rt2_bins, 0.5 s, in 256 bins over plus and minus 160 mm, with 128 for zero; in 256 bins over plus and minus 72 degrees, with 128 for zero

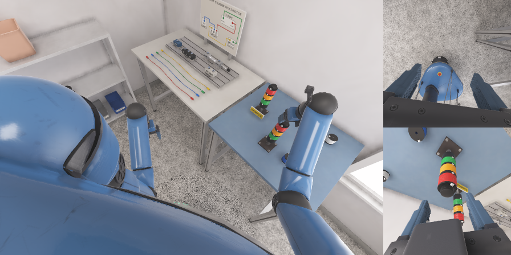R 671 -129 274, 42 6 -91, -39 92 -12, 70. L 342 422 131, 3 1 -100, 74 -67 1, 94. Base. Camera 92 34 866, 47 27 -84, 49 -87 0

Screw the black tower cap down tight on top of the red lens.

0 74 120 142 133 98 127 64 128 128 128 128 128 128 0 128 128 128
